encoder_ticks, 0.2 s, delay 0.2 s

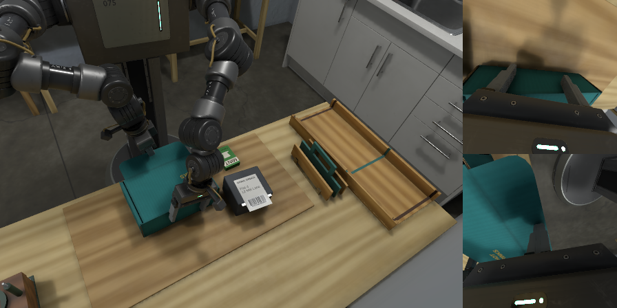R joints 102 16 -115 115 -54 2 90, 438 -61 101, -2 21 -98, -99 -13 -1, 0. L joints 94 -9 -131 47 -43 33 -11, 659 -12 59, 4 -24 -97, 13 -96 25, 90. Torso joints 721. Base. Camera 1073 -136 871, -54 32 -78, 40 91 9
3213,2227,745,3362,1435,2067,3075,0,3117,1950,562,2588,1554,2424,1924,90,721,0,0,2048

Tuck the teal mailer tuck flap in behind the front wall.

3174,2211,728,3284,1443,2067,3015,0,3115,1947,559,2582,1553,2427,1924,90,721,0,0,2048
